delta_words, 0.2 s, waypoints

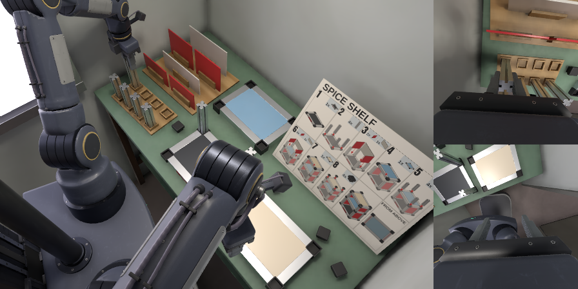R 14 599 194, 0 100 0, 40 0 -92, 70. L -301 839 861, 0 100 0, 70 0 -72, 25. Base. Camera 1746, 0 85 53, 100 0 0

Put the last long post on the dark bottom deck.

R right 0 tipaway 0 L left 1 close 24 B500500500
